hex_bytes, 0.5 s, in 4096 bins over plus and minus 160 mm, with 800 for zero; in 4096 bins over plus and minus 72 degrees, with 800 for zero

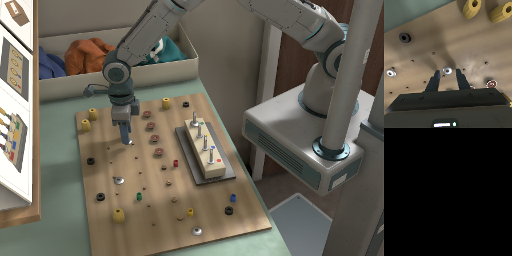R -188 830 995, 1 100 0, 0 0 100, 39. Base. Camera 867, 0 63 78, 100 0 0

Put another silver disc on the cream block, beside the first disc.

8027E78C28087F380EA5F800800800
